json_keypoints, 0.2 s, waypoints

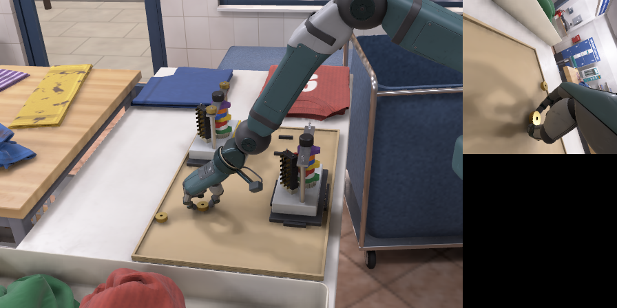R 513 -454 23, -12 -35 -93, 95 -31 0, 13, tips 15 27 123, 16 67 124, 6 43 73. Base. Camera 932 547 805, -38 -77 -52, -88 48 -5
{"arm": {"points": [527.2, -411.5, 134.7, 497.1, -448.5, 23.3, 528.9, -459.0, 23.2], "thumb": [15.4, 26.5, 123.5], "index": [15.6, 67.0, 124.2], "middle": [6.4, 43.1, 72.9]}, "base": [0.0, 0.0, 0.000]}

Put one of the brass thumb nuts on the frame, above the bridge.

{"arm": {"points": [527.3, -411.4, 133.3, 493.4, -447.3, 22.0, 532.7, -460.2, 21.9], "thumb": [15.5, 21.0, 124.0], "index": [15.7, 72.4, 124.9], "middle": [6.4, 43.1, 74.2]}, "base": [0.1, 0.0, 0.000]}
